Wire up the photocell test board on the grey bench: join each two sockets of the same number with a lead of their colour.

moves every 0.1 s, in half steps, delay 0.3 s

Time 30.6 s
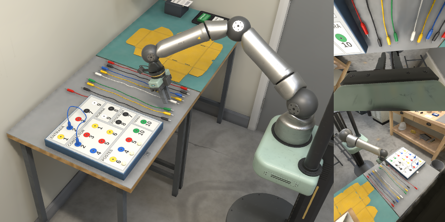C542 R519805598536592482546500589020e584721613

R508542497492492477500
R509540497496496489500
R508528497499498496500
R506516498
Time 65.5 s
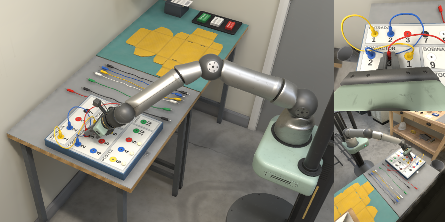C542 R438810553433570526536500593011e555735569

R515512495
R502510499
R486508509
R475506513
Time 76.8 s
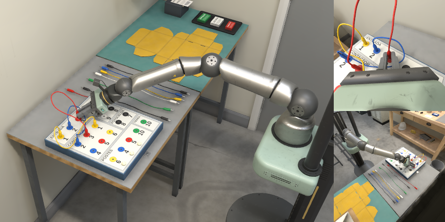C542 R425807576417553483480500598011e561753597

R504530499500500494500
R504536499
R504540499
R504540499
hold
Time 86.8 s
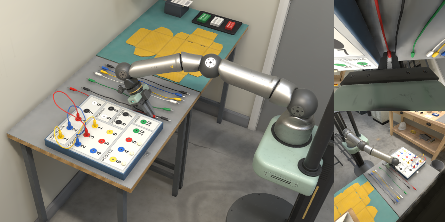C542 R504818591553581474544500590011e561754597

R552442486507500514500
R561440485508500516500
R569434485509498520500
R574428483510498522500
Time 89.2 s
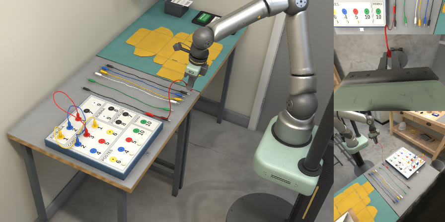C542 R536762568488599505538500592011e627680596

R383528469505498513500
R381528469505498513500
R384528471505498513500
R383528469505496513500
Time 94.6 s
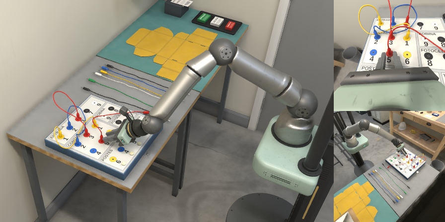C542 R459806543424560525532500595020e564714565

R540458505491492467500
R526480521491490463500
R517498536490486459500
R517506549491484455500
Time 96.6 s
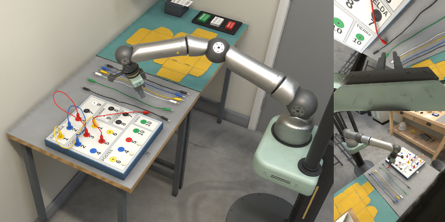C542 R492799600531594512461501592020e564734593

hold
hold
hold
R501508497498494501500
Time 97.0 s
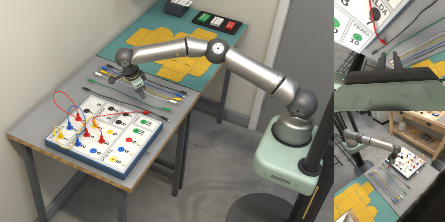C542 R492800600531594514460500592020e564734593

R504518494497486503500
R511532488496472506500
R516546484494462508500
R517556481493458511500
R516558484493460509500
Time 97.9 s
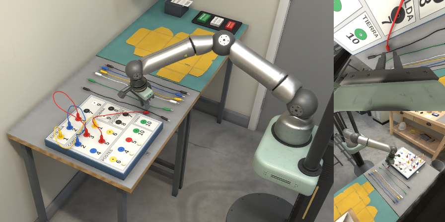C542 R496813596518597517431500572020e570730602

R503508501
R500504500498500501480
hold
hold
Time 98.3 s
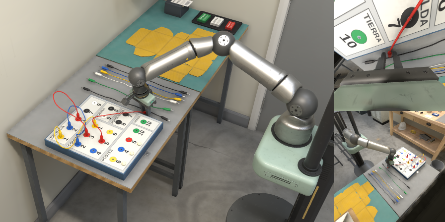C542 R497820596516597518427500568020e571732604

hold
hold
hold
R499486498500502500500
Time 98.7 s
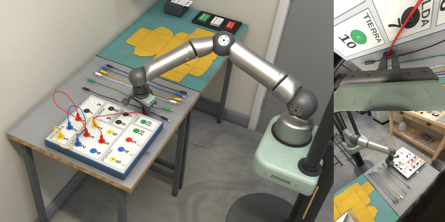C542 R497820596516597517427500568011e571732604

R497470492498506501500
R495446480496512506500
R491426469491520511500
R487414451487536517500
R482414436484550520500e525456500
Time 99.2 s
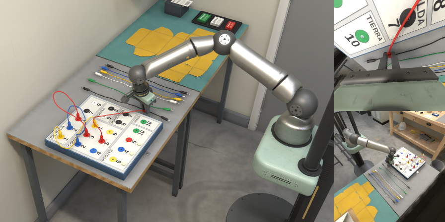C542 R497816594516598515429500571011e571731604

R476418426484556527500
R473424423486560532500
R466440414489562536500
R459458406492560539500
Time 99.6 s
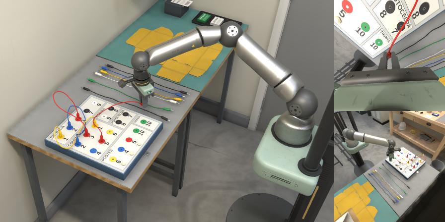C542 R493797583504600503454499589011e576721603

R455474408497556539500
R458482415500552538500
R464496428504546537500
R474510443506536536500
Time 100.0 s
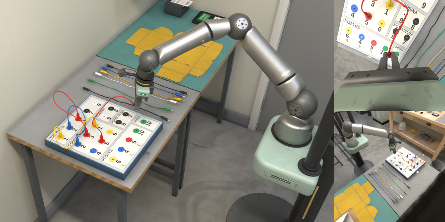C542 R485786564477597500498499600011e581708597

R486532467508522535500
R499550485510512535500
R505556496509506531500
R508554497509504526500e488502464
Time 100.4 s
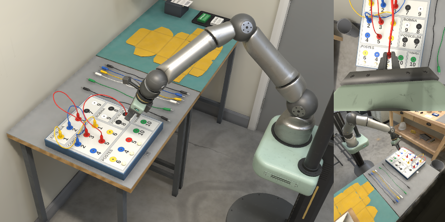C542 R478786549453587514528500596011e580699580

R506550500507502521500
R504542499503500516500
R501534497501500510500
R500528500
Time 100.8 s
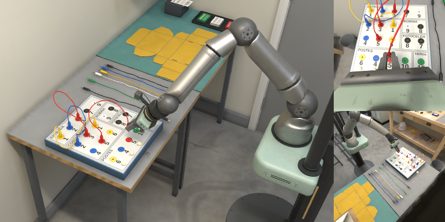C542 R479798548436574522532500595011e578696569

R500524500
R501520502
R500514500
R500508500
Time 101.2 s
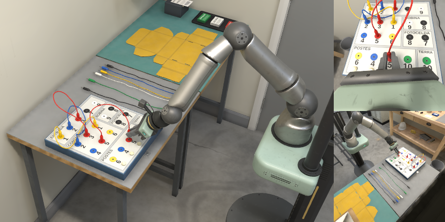C542 R480805548432569523532501595011e575700568

hold
R500504500500500500500
hold
hold
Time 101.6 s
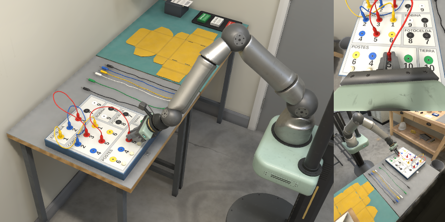C542 R480808548432569523532500595011e573702568

hold
R502512499499500498500
R504524499499500496500
R504528499
R506528498499500496500
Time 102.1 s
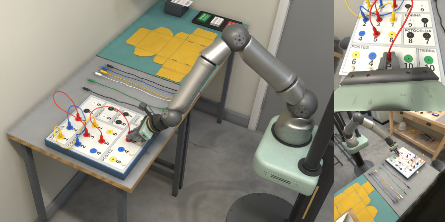C542 R480808548431569523532500595011e573702568

R506524498
hold
hold
R502510499499500496500
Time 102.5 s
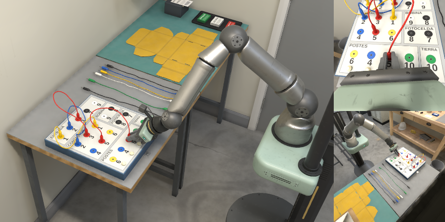C542 R480811548431569523533500595011e571704568

R500500500499500498500
R500498500
hold
hold
R500498500500500500510
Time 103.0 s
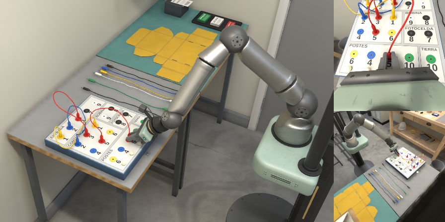C542 R480811548431569523533500595011e571704568

hold
hold
hold
R504496499
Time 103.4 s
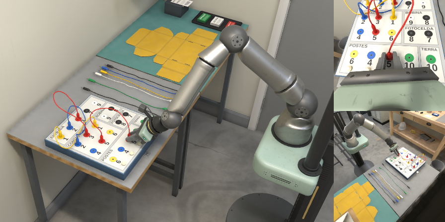C542 R480811548432569523533500595021e572704568

R509488497
R521476493
R536462488
R545442484499500498500
R551424482498502494500
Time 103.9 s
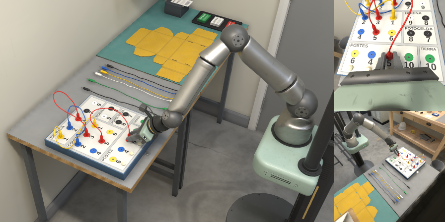C542 R481809547431569523533500595021e573703568

R551422493496502489500
R549434513494502483500
R546456541492504477500
R542486572491504474500
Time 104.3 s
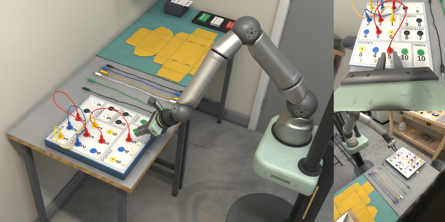C542 R490797544433570523533501594021e583692566

R540506596489504468500
R539514607488506466500
R539516605486506467500e517520591
R539518607486506467500
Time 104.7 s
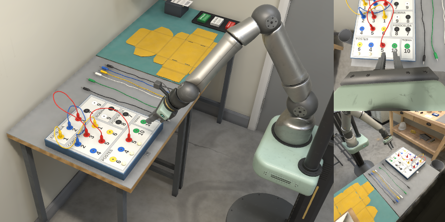C542 R500787552445581520535500594021e597682569

R540516609486504467500
R539516605486504467500
R539514605484506467500
R539514605484506467500
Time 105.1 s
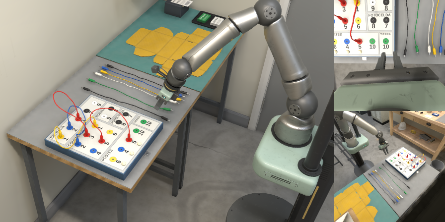C542 R508790573465593515539500592021e601686587

R541514604485504469500
R541514604485504469500
R539512605486506467500
R539512605484506467500
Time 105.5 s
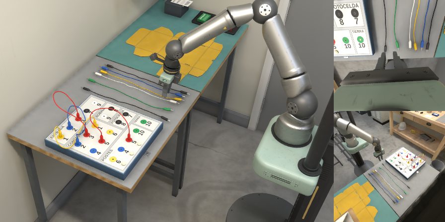C542 R518793599493600503543501590021e603694604

R537518589486504471500
R536528566490504476500
R526532538492502484500
R515528514497502491500
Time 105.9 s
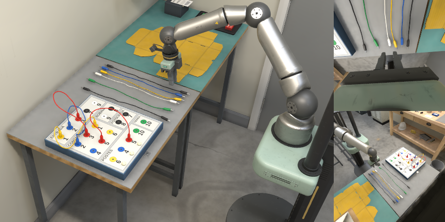C542 R527796622517598490547501588021e601707616

R509518501
R503510497499500498500
hold
hold
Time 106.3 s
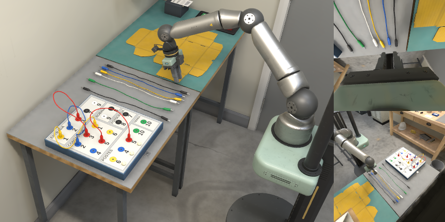C542 R533802632529594483549501587021e598716621

hold
hold
R500510500497498492500
R499520498492496484500
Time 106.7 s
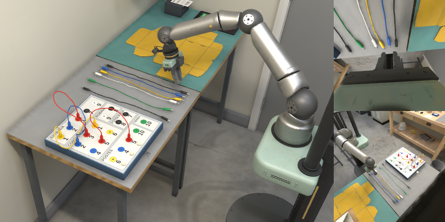C542 R533803632530594483549500587021e598716621

R497534499486494473500
R500542500481490464500
R501548497481490462500
R503546497484492467500
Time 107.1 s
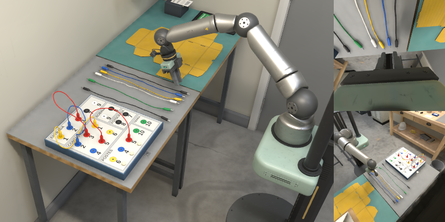C542 R533806632538590480547500588021e594720622

R507542495490494478500
R509540495496498489500
R509528497
R506516498499500498500
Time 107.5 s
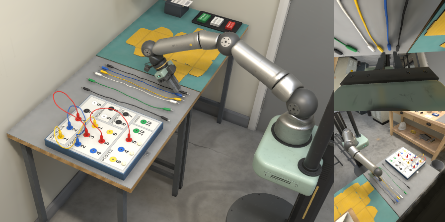C542 R533815631559576472542501591021e580742619

R502508499
R500504500500500500479
hold
hold
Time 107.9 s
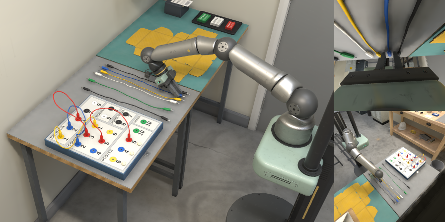C542 R535822630563572471541500591021e578748619

hold
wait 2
R500488494
R498474488
R497454473501498504500
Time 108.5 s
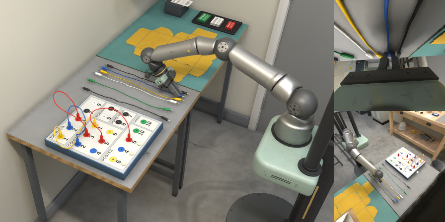C542 R535822630563572471541500591010e578748619

R493438456503498508500
R492432435506500513500
R488436417508500518500
R488438405510498524500
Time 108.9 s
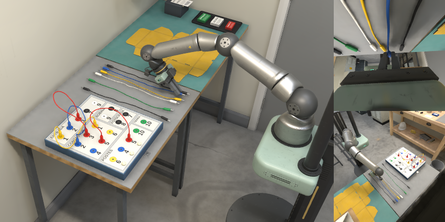C542 R534814626562573472540500591010e579742618

R487438401509498526500
R487438403509498526500
R487438401509498526500
R486438399511498526500e534436469
